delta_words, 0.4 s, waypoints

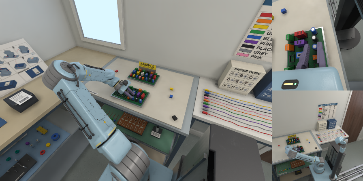R -34 563 550, 75 55 -37, -44 1 -90, 21. Base. Head -63 43. Camera 626, 0 68 73, 100 0 0

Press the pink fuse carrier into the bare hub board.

R left 6 up 26 away 38 tipaway 1 ccw 6 tipleft 10 open 8 B500500500
